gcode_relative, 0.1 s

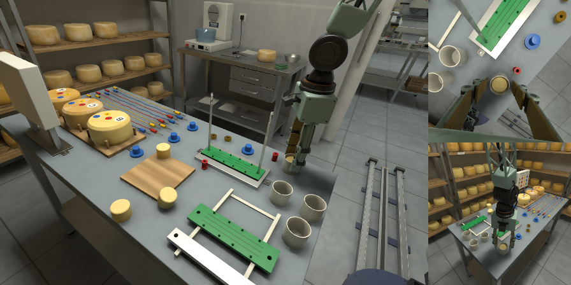R 616 77 57, 0 0 -100, 50 -86 0, 75. Base. Camera 529 717 496, 45 -70 -56, -82 -57 6

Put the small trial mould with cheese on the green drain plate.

G91 G1 X0.0 Y-0.1 Z0.3 A0.0 B0.0 C0.0 S53.1
